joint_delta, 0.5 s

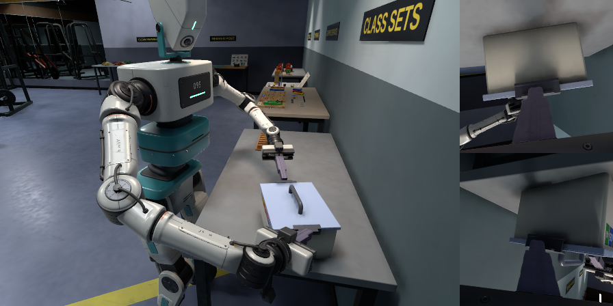R joints 47 45 -57 59 -40 62 -97, 581 -194 127, 27 90 -34, -96 28 0, 0. L joints 26 60 -59 109 127 -18 102, 452 90 127, 41 -85 -34, 90 44 0, 0. Torso joints 389. Base. Camera 616 -768 606, -38 83 -40, 91 41 -1

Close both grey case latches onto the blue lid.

R488505497539496472513500 L546479454492460522548501 B500500500
